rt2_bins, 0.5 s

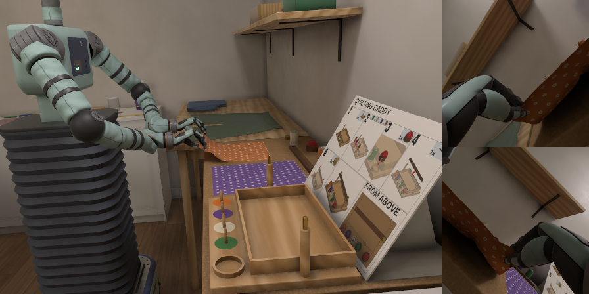R 508 -88 63, 74 11 -67, 66 11 75, 0, tips 13 33 106, 18 43 106, 4 41 105. L 504 113 64, 74 9 -66, -66 -8 -75, 0, tips 13 -33 105, 18 -43 106, 4 -44 107. Base. Camera 554 -1324 424, 1 96 -29, 100 -4 -7

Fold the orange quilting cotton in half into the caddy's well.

0 137 128 218 120 183 121 255 128 128 128 128 128 128 128 128 128 138 130 217 121 183 113 255 128 128 127 128 128 128 128 128 128 128 128 128
